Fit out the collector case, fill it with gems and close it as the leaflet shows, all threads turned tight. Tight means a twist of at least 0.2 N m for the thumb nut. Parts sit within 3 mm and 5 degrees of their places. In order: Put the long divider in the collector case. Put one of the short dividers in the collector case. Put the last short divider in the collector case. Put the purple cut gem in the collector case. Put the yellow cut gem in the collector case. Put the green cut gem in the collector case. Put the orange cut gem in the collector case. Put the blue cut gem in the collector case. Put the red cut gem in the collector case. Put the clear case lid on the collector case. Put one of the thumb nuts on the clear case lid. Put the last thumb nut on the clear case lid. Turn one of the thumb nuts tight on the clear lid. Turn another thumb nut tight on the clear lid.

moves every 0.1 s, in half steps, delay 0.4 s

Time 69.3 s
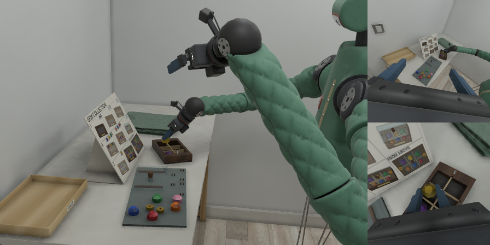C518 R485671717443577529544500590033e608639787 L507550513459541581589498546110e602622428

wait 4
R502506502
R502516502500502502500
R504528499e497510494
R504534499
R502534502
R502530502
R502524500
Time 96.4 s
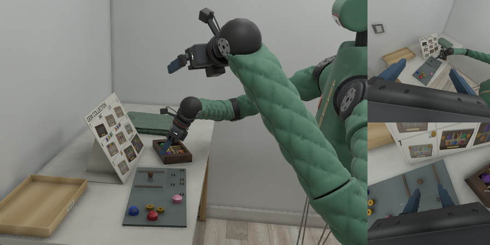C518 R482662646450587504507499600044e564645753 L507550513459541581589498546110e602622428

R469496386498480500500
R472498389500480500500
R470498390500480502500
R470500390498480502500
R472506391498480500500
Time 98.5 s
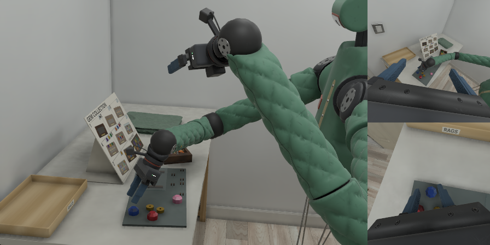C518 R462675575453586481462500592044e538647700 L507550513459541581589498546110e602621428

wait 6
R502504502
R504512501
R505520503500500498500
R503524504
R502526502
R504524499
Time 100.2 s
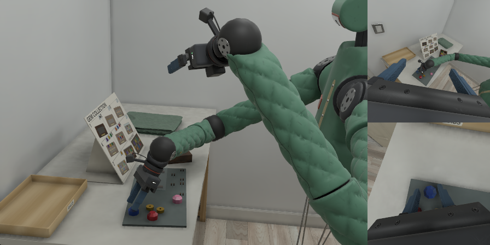C518 R462682575454587481462501592044e540651700 L507550513459541581589498546110e602621428

R502498502500500500481
hold
hold
hold
hold
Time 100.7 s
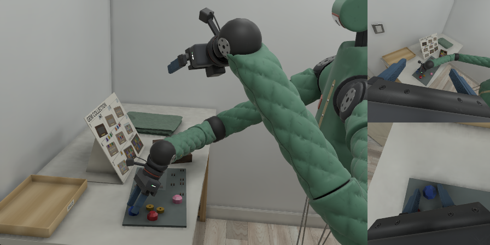C518 R462684575454587481462500592044e541651700 L507550513459541581589498546110e602621428

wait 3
R502482502
R502464502
R500442502
R503430506
R508424521500506500500
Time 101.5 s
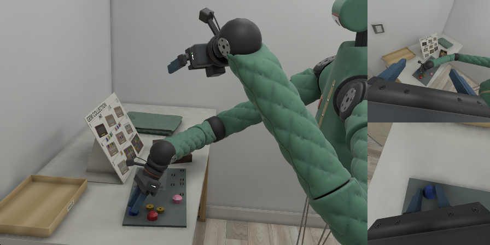C518 R462684575454587481462500592033e541651700 L507550513459541581589498546110e602621428

R512428545500512500500
R517442574500516500500
R522456600500518500500
R527474615500518500500
R529486615500518500500
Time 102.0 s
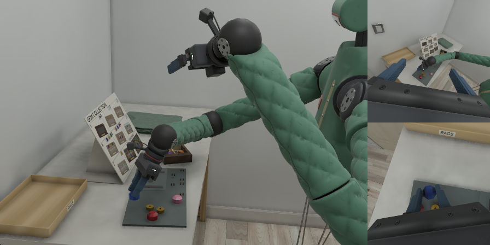C518 R463667579453587483466500594033e538645703 L507550513459541581589498546110e602621428

R529492617502520500500
R527496617502520500500
R527498615502520500500
R529498615500520500500
R529498619500520500500
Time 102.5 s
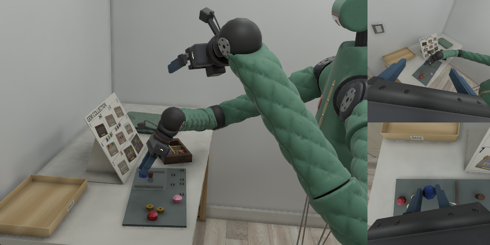C518 R469661607451586490481500598033e545644725 L507550514459541581589498546110e602621428

R529500615500518498500
R527498617500518498500
R529498615500518500500
R529498617502520500500
R529498615502520500500
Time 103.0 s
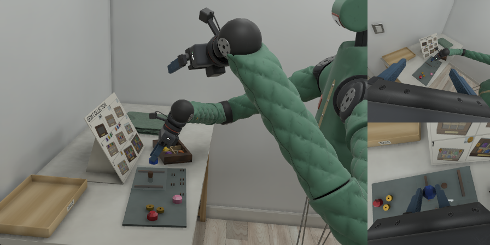C518 R476661637450587499499500600033e559645747 L507550513459541581589498546110e602621428

R529496615500520500500e561480568
R529498619500520500500e567478569
R529498615500518500500e566478563
R529498617500520500500e567476559
R529500617500520500500e571474558
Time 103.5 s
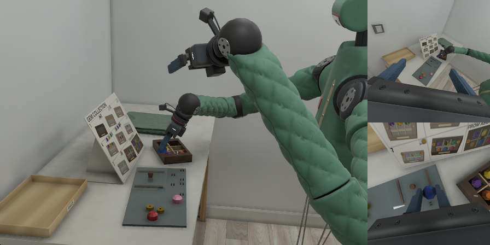C518 R484661667451587508516500599033e577641767 L507550513459541581589498546110e602622428

R528500613502518500500
R529504615502518500500
R528508609500518500500
R526512601500518500500
R522518579500514500500
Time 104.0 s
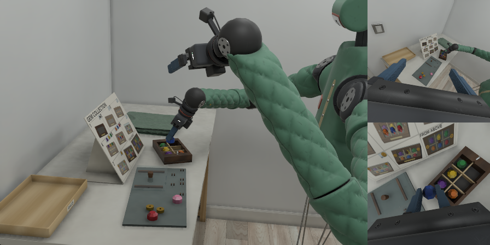C518 R490661694452587515531500595033e592636781 L507550513459541581589498546110e602622428

R515528558500510500500
R508536533500506500500
R505532515502504500500
R503522504
hold
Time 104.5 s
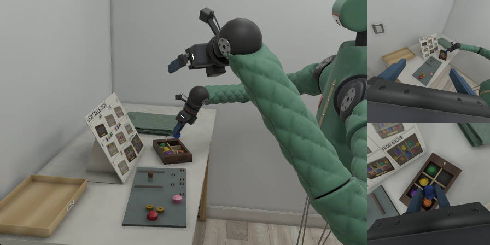C518 R496664718455587522544500590033e611628792 L507550513459541581589498546110e602622428

hold
R504498501
R502498502498500500500
R502498502
hold
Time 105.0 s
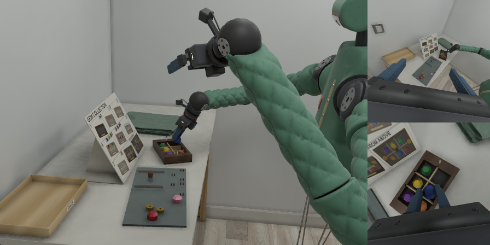C518 R497671721456587524546499589033e614630793 L507550513459541581589498546110e602622428

hold
hold
hold
R502498500
hold
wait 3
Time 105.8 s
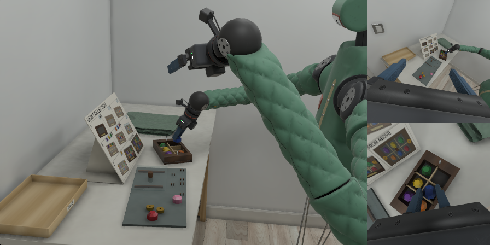C518 R497671721456587523546500589033e614630793 L507550513459541581589498546110e602622428

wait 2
R502506502
R503518504e495504497
R503530504500500502500
R502534502
R502536502
R502530502
R502526502
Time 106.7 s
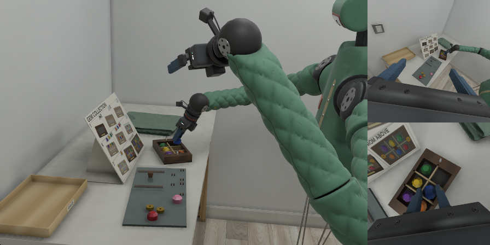C518 R497674721456586524546500589033e615630793 L507550513459541581589498546110e602622428

R502518500
R502512502
R502506502
R502502502
R502500502500502500510
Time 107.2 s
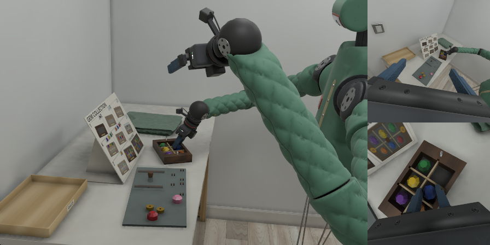C518 R497682721455586524546500589033e616633792 L507550513459541581589498546110e602622428

R502498502500502500503
R502498502500500500500
hold
R502498502
hold
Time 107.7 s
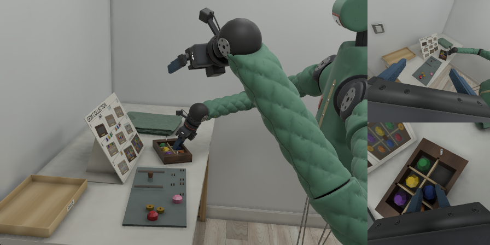C518 R497684721456586524547500588033e616633792 L507550513459541581589498546110e602622428

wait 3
R502484502
R502466502
R502444502
R502430498
R498424480500494500500
R497434458500486500500e464490490
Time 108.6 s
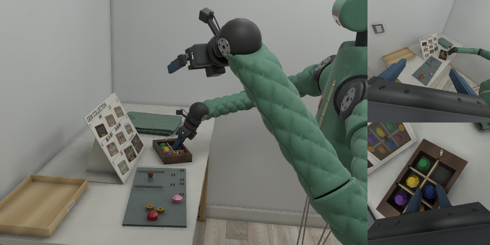C518 R497681721456586524547500588036e616633792 L507550513459541581589498546110e602622428

R491444426500480500500e445502479
R489462406500478500500
R488478390498478500500
R488484388498478500500
R489492392500478500500
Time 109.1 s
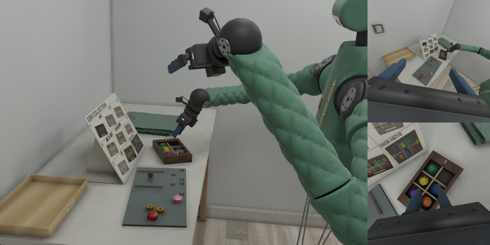C518 R496665715454586521541500591036e612629792 L507550513459541581589498546110e602622428

R488494386500476500508
R488498388500476500500e424526440
R488498388500476500500e426522438
R488496390498478500500e429522435
R490496388498478500500
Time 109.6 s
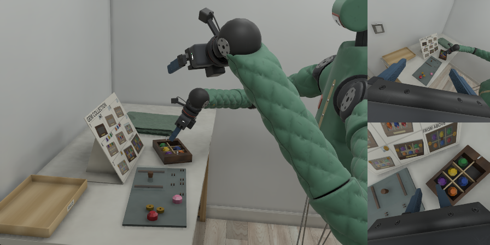C518 R492661684451586510520500598036e591637779 L507550513459541581589498546110e602622428

R490498386498476500500
R490496386500476500500
R490498386500476500500
R490496386498476500500
R490496388498476500500
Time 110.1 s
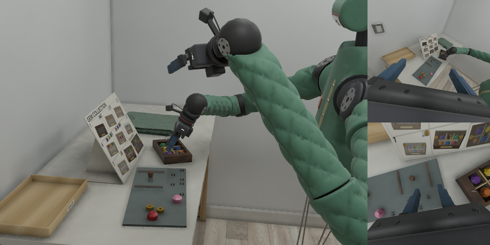C518 R489661657450587501502500600044e576642766 L507550513459541581589498546110e602622428

R493496392500478500500
R490498390500478500500e443502419
R490496390498478502500e447498420
R490496390498476500500
R491498392500476500500
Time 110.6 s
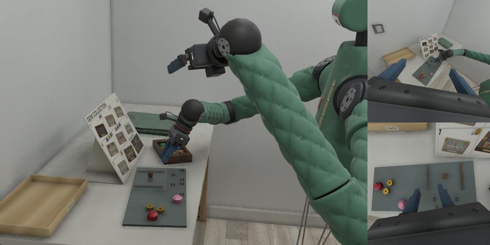C518 R485661624452587489478500598044e557646742 L507550513459541581589498546110e602621428

R490500388500476500500
R492502390498478500500
R493508394498478500500
R492512398498478500500
R494522412498480500500
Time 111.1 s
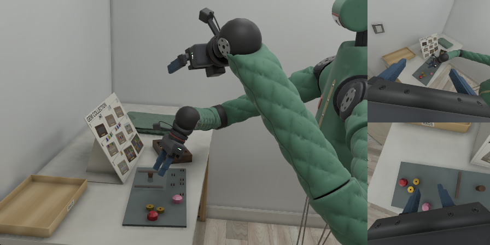C518 R481661595455587480458500591044e544645722 L507550513459541581589498546110e602621428

R496530432498484502500
R499538460498488502500
R501538484500492500500
R503532495
R502522500
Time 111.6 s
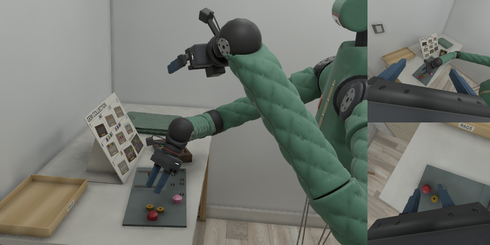C518 R479666571459587472444501583044e539646706 L507550513459541581589498546110e602621428

hold
R502500502
hold
hold
hold
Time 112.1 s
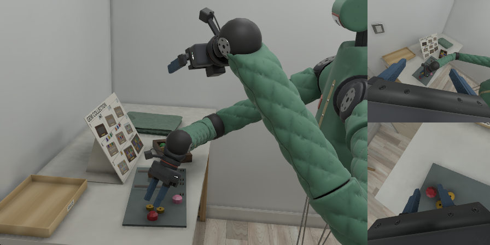C518 R479674567461587470440500580044e540649702 L507550513459541581589498546110e602621428

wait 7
R503502504
R503510504
R501520504500498502500
R500526502
R502526502
R504522501
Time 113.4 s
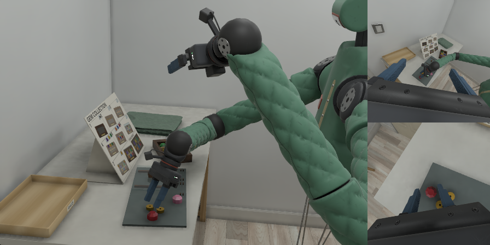C518 R479675568461587470440500580044e540649702 L507550513459541581589498546110e602621428

R503520504
R502514502
R502508502
R502504502
hold
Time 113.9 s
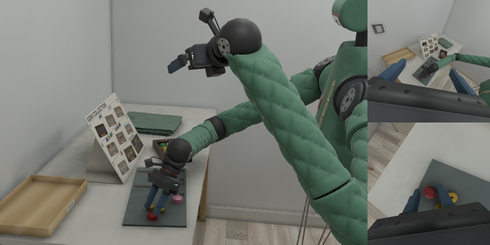C518 R479683568460587470439500579044e542652702 L507550513459541581589498546110e602621428

hold
R502496502498500500481
hold
hold
hold
hold
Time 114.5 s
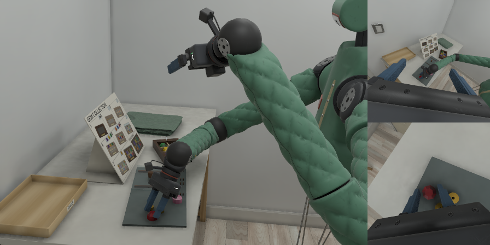C518 R479684568460587470439500579044e543653702 L507550513459541581589498546110e602621428

hold
R502482502500500500490
R502464502
R500442500
R503430504
R504422520500498500500
R505424540500494500500
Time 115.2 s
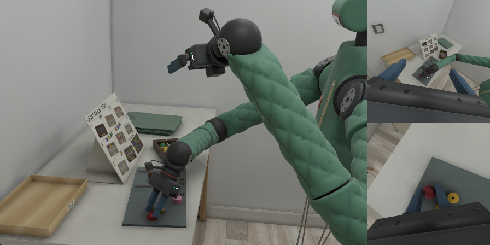C518 R479683568460586469439500579033e543653703 L507550513459541581589498546110e602621428

R508440570500492500500
R511456594500492500500
R510470610500492500500
R510482612500492500500
R512490612500492500500
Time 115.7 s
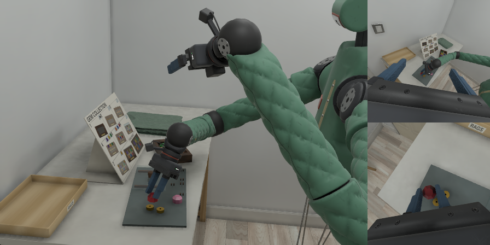C518 R479665573461586468437500578033e540644710 L507550513459541581589498546110e602621428

R512496612500492500500
R512496612502492498500
R512496610502492498500
R510498614500492500500
R510500614500492500500
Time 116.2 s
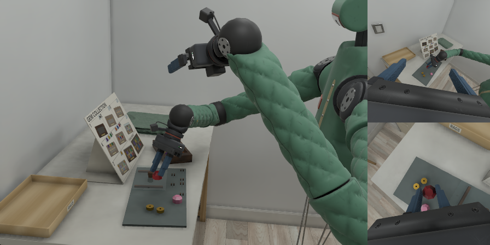C518 R481660598463586466432500574033e547642731 L507550514459541581589498546110e602621428

R511498616500492500500
R513498616500492500500
R512498614500492500500e564472576
R512496612500492500500
R510496610500492500500
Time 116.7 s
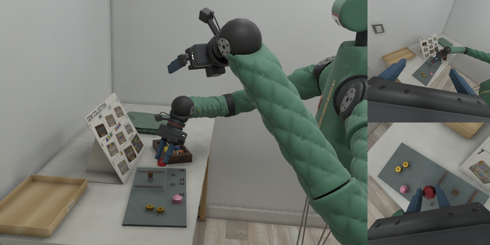C518 R484660630466587463427500568033e566637760 L507550513459541581589498546110e602622428

R510498614500492500500
R512498612500492500500
R512500614500492500500
R510498612500492500500
R512498610500492498500
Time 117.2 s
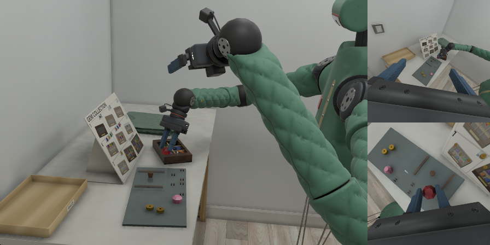C518 R487660659468586461422499562033e585629779 L507550513459541581589498546110e602622428

R512498612500492498500e560464540
R510498614500492500500e559466536
R510498612500492500500
R512502614500492500500
R512506612500492500500
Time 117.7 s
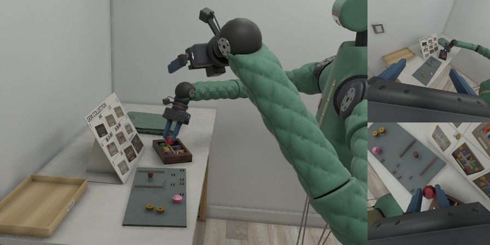C518 R490660688472587459418500557033e604621792 L507550513459541581589498546110e602622428

R511510606502492500500
R508516592502494500500
R507522576500494500500
R507532550
R505536528
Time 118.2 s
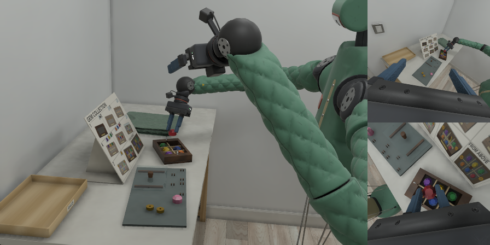C518 R492661717475587457414500550033e619613800 L507550513459541581589498546110e602622428

R504532509
R502522502
R502510500
R502500500500498502500
hold
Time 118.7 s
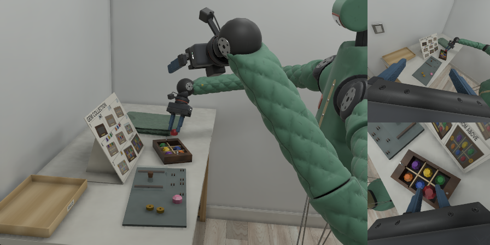C518 R493668731476587456412500547033e624613801 L507550514459541581589498546110e602622428

R502498502500500500500
hold
hold
R502496500
hold
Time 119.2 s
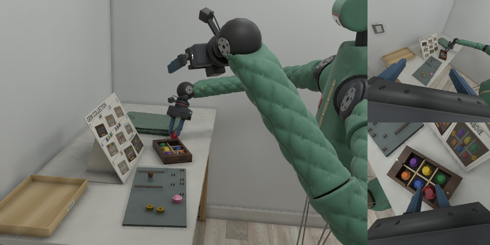C518 R494671731476587456411499547033e624614801 L507550514459541581589498546110e602622428

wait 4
R502498500
hold
hold
R502498500
hold
R502500502
R500506502
R501516504
R503526504
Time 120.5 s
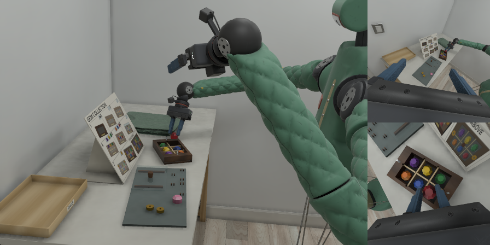C518 R494671731477587456412500547033e624614801 L507550514459541581589498546110e602622428

R503534506
R503536504
R502532502
R502524500e489506496
R502516500e489506496
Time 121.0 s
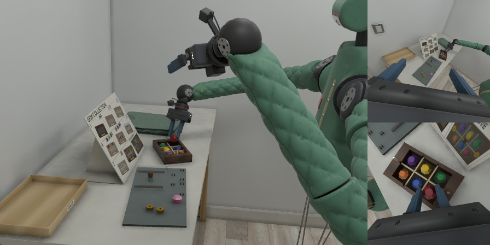C518 R493675731477587456412500547033e624615800 L507550514459541581589498546110e602622428

R502510500
R502506500
hold
R502498502500500500510
R502498502500500500503
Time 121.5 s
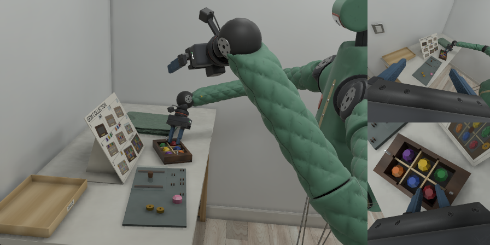C518 R494683732477587456412500547033e624617800 L507550514459541581589498546110e602622428

hold
hold
hold
hold
hold
R502482500
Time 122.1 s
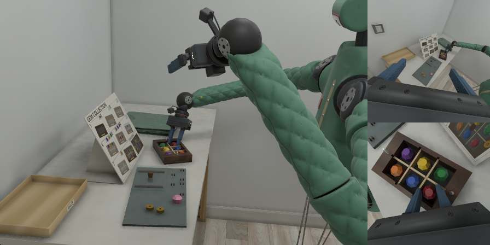C518 R494684732477587456412500547035e624617800 L507550514459541581589498546110e602622428

R502466500
R502444502
R502432498
R496434478502510500500
R490442453502520500500
R483458428504528497500
R478472409504532497500
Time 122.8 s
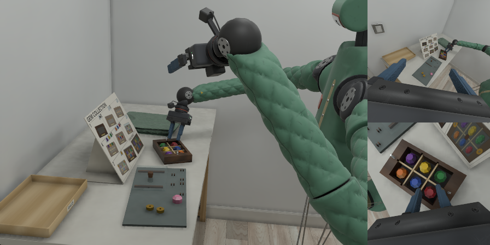C518 R494676732476587456412500547036e624615800 L507550514459541581589498546110e602622428

R476484399504534497500
R478490398503534495500
R480494398503536495500e415532458
R480496400504536497500
R480496398504536497500
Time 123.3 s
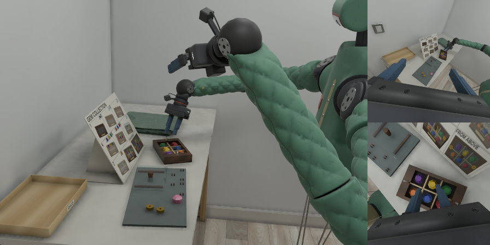C518 R489665715469588464424500565036e617615798 L507550513459541581589498546110e602622428

R478498400503534495500
R477498396503534495500
R480498398503534495500
R482500398503536495500
R480502402501536494500e407528413
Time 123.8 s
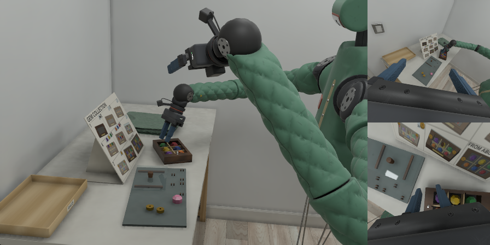C518 R482664686464591479451500587036e592626785 L507550513459541581589498546110e602622428

R480504402501534494500
R481506408501532496500
R487512419501528496500
R491516437500524498500
R494526456500518498500
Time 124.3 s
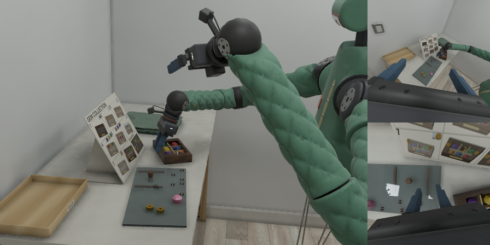C518 R477665662464593491477500597036e573633769 L507550513459541581589498546110e602622428

R498532478500510498500
R501526494
R502518500500502500500
hold
hold
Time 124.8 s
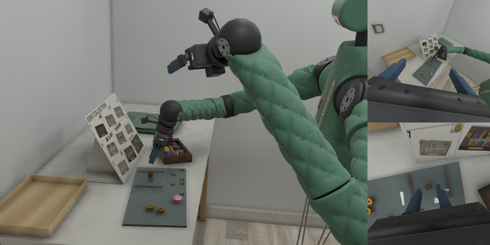C518 R473671644466594500499500600036e559640749 L507550513459541581589498546110e602621428

hold
hold
hold
hold
hold
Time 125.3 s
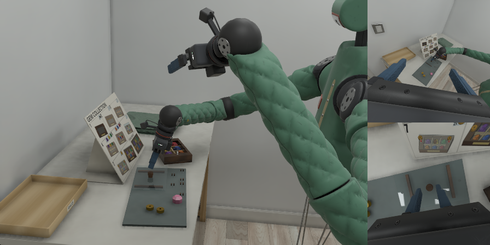C518 R473674644466594500500500600036e559641749 L507550513459541581589498546110e602622428

R503498504
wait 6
R500504502
R500512500
R502520500
R502526500
R502528502
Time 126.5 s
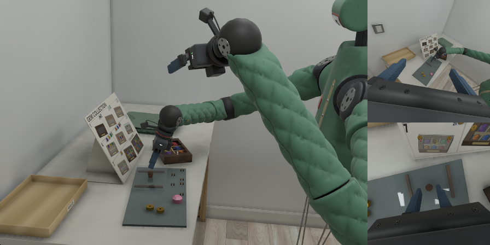C518 R473674644466594500500500600036e559641749 L507550513459541581589498546110e602622428

R502524502
R502518502
R502512502
R502508502
R500504502
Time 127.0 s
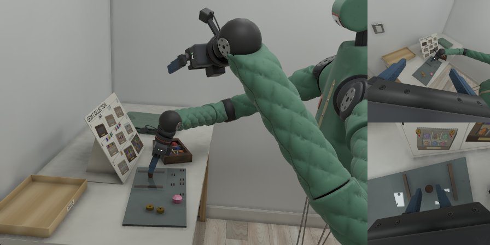C518 R473680644466594500500500600036e560644748 L507550513459541581589498546110e602622428

hold
hold
R502496502500500502475
hold
hold
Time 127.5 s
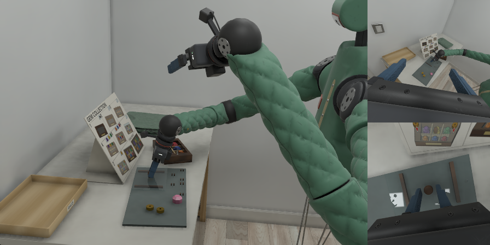C518 R473684644466594500500500600036e561645748 L507550513459541581589498546110e602622428

hold
hold
hold
R502484502
R502466502
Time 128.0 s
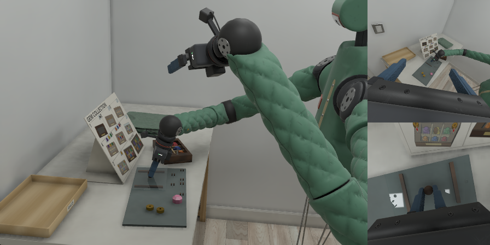C518 R473684644466594500500499600021e561645748 L507550513459541581589498546110e602622428

R502442500
R503428506
R509432527500496500500
R516444556500494500500
R523462585498490500500
R527476605498488500500
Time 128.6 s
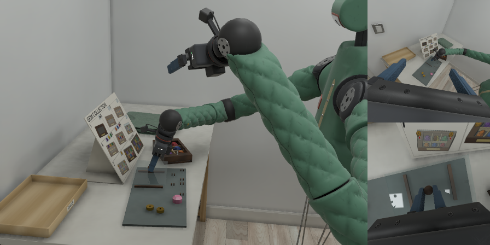C518 R473676644466594500500499600021e560643749 L507550513459541581589498546110e602622428

R530486612500488500500
R530490612500488500500
R530494608500488500500
R528498613500488500500e576464572
R530498612500488498500e577464565
